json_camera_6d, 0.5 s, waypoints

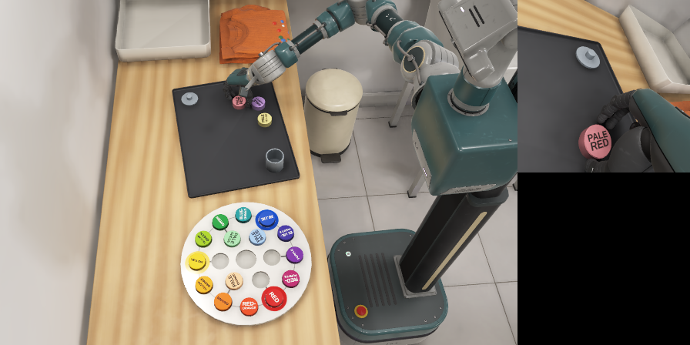R -62 -234 1580, 1 53 85, -82 -48 31, 49, tips 15 15 124, 24 78 125, 6 79 126, -10 40 66, -21 39 59. Base. Camera 1232, -1 -54 -84
{"arm": {"position": [-0.062, -0.234, 1.580], "rotation": [-0.576, 0.694, -0.433, -0.818, -0.484, 0.312], "gripper": 0.049, "thumb": [0.015, 0.015, 0.124], "index": [0.024, 0.078, 0.125], "middle": [0.006, 0.079, 0.126], "ring": [-0.010, 0.040, 0.066], "little": [-0.021, 0.039, 0.059]}, "base": [0.000, 0.000, 0.000]}

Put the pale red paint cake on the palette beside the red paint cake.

{"arm": {"position": [-0.063, -0.232, 1.582], "rotation": [-0.583, 0.689, -0.430, -0.813, -0.489, 0.317], "gripper": 0.024, "thumb": [0.015, 0.023, 0.125], "index": [0.024, 0.072, 0.125], "middle": [0.006, 0.072, 0.125], "ring": [-0.010, 0.040, 0.066], "little": [-0.021, 0.039, 0.059]}, "base": [0.000, 0.000, 0.000]}
